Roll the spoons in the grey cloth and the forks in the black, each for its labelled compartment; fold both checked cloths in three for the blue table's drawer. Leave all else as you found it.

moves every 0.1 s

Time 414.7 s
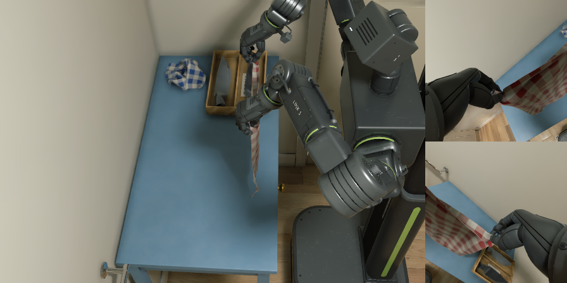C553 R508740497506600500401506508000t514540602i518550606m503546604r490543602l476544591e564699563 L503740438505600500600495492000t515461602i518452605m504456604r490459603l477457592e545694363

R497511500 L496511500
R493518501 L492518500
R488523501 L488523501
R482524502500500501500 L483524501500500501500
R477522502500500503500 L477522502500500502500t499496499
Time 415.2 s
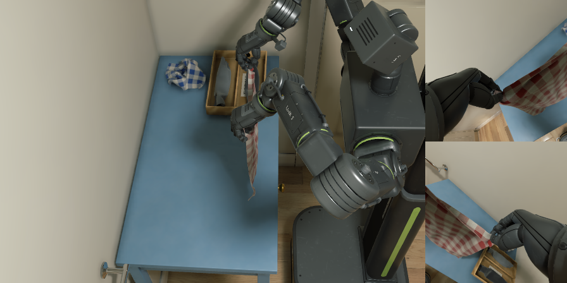C553 R504747497506600500400506508000t514540602i518550606m503546604r490543602l476544591e560701563 L499747439505600500600495492000t515461602i518452605m504456604r490459603l477457592e542695364

R470520503500500505500e484504496 L470520502500500504500t499494498i499508498m500501500e484505507
R465519503501500507500 L465519503501500506500t499492497i499509497m500502499e483505509
R462518504501500508500 L462519503501500508500t500490496i499510496e483506509
R463519503501500508500 L462519503501500508500t500488494i499511495m500503498r500501500l500501500e482508509
R465520503500500508500 L465520503501500508500t500486493i499513495m500504498e482509509
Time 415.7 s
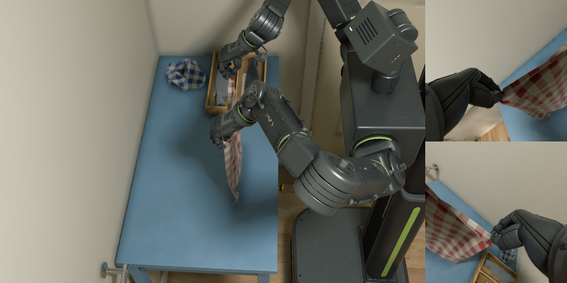C553 R489756498498600501400497508000t514540602i518550606m503546604r490543602l476544591e553703561 L484756440498600500600502492000t515460602i518452606m504456604r490459603l477457592e534698367

R468521503500500508500 L468521502501500508500i499513495
R470522503500500508500 L471522502501500508500
R472522503501500508500 L472522502501500508500
R473523503501501507500 L472523502501500508500
R473524503501501507500 L473524502501500508500
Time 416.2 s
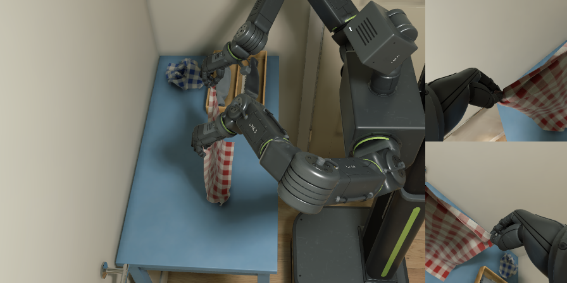C553 R475765499488599501401488508000t514540602i518550606m503546604r490543602l476544591e545707559 L470765441487599501599513492000t515460602i518452606m503456604r490460603l477458592e527702371

R473524502500500507500 L473524502501500507500e478521505
R473525503500500508500e479524500 L473525502501500507500e477525504
R473525503500500508500e478526500 L472525502500500507500
R472526503501500508500e479526499 L472526502500500508500
R472526503501500508500 L472526502501500508500
